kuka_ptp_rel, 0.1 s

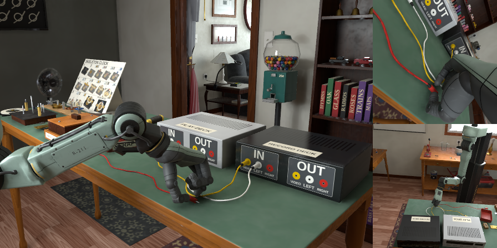R joints -4 -4 119 12 -73 -48, 555 74 6, 29 -23 -93, 69 73 4, 9, tips 22 36 128, 23 76 131, 8 52 89, -13 48 80. Torso joints 640. Base. Camera 566 -685 405, -4 97 -26, 100 4 -1

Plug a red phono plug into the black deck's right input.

PTP_REL {A1 -0.07, A2 -0.16, A3 -0.33, A4 -0.01, A5 0.47, A6 -0.04}
GRIP(9.3)
